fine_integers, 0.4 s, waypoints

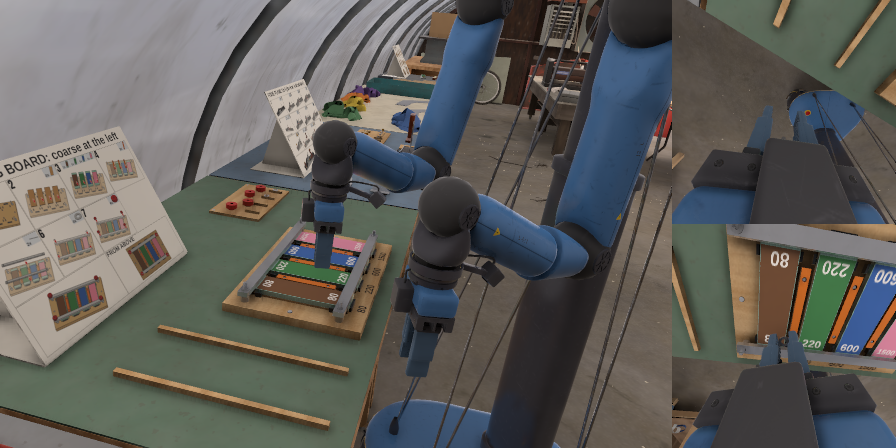R 448 -11 96, 2 0 -100, -21 -98 0, 15. L 401 297 95, 6 2 -100, -21 -98 -3, 32. Base. Camera 713 822 530, -30 -87 -38, -95 29 9
44831,-1146,9589,-31222,3285,-286,1469,40109,29718,9451,-30998,3341,-895,3235,0,0,0

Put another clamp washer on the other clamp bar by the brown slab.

43631,7486,9056,-31328,2522,2,0,40110,29726,9444,-31007,3343,-900,3235,13,5,6
